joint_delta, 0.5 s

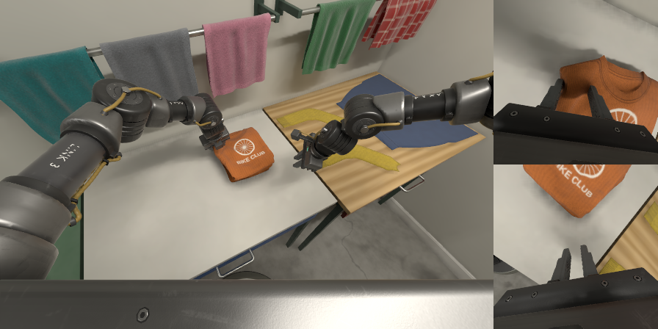R joints 95 35 -122 111 -41 -18 -103, 537 -184 998, 31 27 -91, 95 -19 26, 20. L joints 83 4 -124 58 -48 -8 -2, 689 130 911, 37 4 -93, 45 -88 14, 48. Torso joints 873. Base. Head 0 54. Camera 123 -1 1559, 58 0 -81, 0 -100 0

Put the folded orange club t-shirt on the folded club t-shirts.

R499500500499501500499500 L488438495400438541468482 B500500500
